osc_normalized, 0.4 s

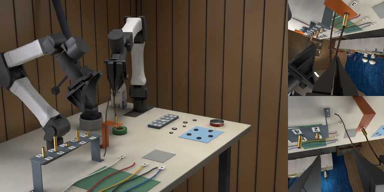R 200 -274 199, 60 15 -79, -15 99 7, 75. L 230 -151 218, 37 -79 -49, 90 44 -3, 4. Camera 1202 -1544 686, -50 82 -27, 86 51 -2

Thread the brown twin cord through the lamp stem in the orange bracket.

[0.000, 0.000, 0.000, 0.000, 0.000, 0.000, -1.00, 0.002, 0.003, -0.049, 0.038, 0.011, 0.003, 1.00]
